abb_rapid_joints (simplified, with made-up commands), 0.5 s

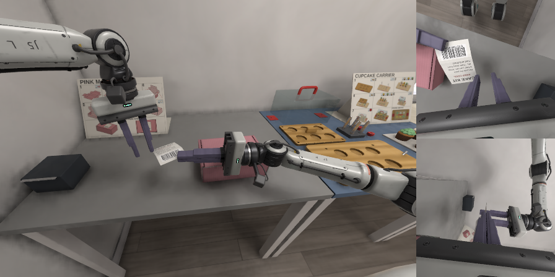R joints 45 62 -59 117 -22 26 0, 443 -39 169, 24 97 0, 0 0 100, 0. L joints 122 12 -116 72 -54 84 66, 516 69 161, 0 0 -100, -27 96 0, 30. Torso joints 296. Base. Camera 153 -25 440, 77 -24 -60, -29 -96 0
T_ROB_R: MoveAbsJ [45.1,61.7,-58.7,117.1,-22.0,26.3,0.3], v10, fine, tool0;
T_ROB_R: g_MoveTo 0.1;
T_ROB_L: MoveAbsJ [122.5,12.2,-116.5,72.1,-53.9,84.3,65.9], v10, fine, tool0;
T_ROB_L: g_MoveTo 30.2;
Set_torso [296.4];
Set_base [0.0,0.0,0.0];

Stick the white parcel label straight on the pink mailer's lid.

T_ROB_R: MoveAbsJ [45.1,61.6,-58.7,117.1,-22.0,26.2,0.3], v300, fine, tool0;
T_ROB_R: g_MoveTo 0.0;
T_ROB_L: MoveAbsJ [122.6,12.4,-116.5,72.4,-54.0,84.2,66.0], v400, fine, tool0;
Set_base [39.4,-5.4,-15.8];
